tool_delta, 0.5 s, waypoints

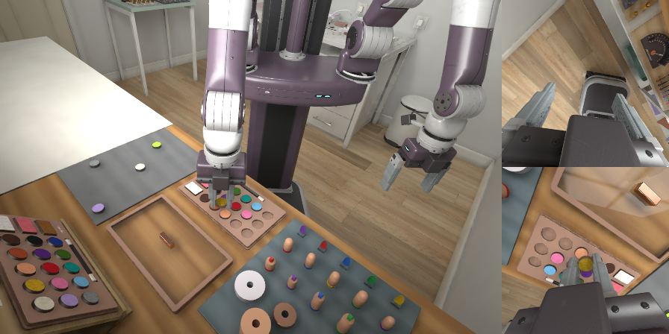R -29 458 414, -1 100 1, -100 -1 -2, 24. L 416 440 481, 0 100 0, -100 0 -2, 94. Base. Camera 1265, 5 65 76, 100 -8 0

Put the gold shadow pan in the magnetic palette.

R523464514501501500476 L500500500500500500500 B500500500
